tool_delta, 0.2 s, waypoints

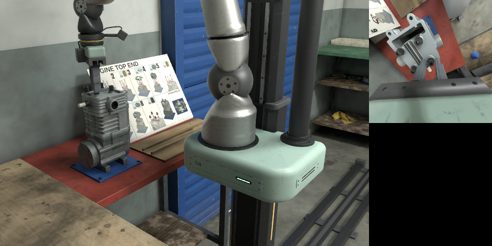R -257 264 1016, 0 100 0, 43 0 -90, 20. Base. Camera 1273, 0 35 94, 100 1 0

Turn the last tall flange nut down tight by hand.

R500500500500500448500 B500500500
